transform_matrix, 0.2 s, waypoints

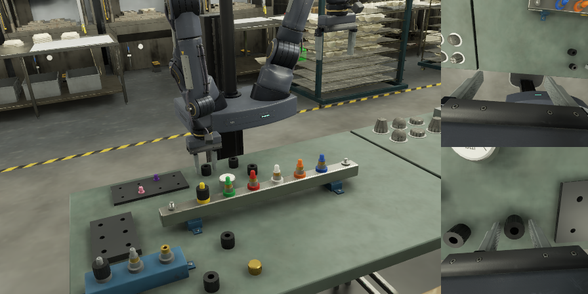R 327 -241 843, -1 -1 -100, 0 -100 1, 50. L 395 207 1185, 0 0 -100, 0 -100 0, 110. Base. Camera 1429 -552 1437, -86 29 -41, 34 94 -7
right matrix: 1.000 0.000 -0.005 0.327 0.000 -1.000 -0.006 -0.241 -0.005 0.006 -1.000 0.843; gripper: 0.050
left matrix: 1.000 0.000 -0.002 0.395 0.000 -1.000 0.000 0.207 -0.002 0.000 -1.000 1.185; gripper: 0.110
base: 0.000 0.000 0.000

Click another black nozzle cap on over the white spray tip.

right matrix: 1.000 0.000 -0.004 0.327 0.000 -1.000 -0.006 -0.241 -0.004 0.006 -1.000 0.842
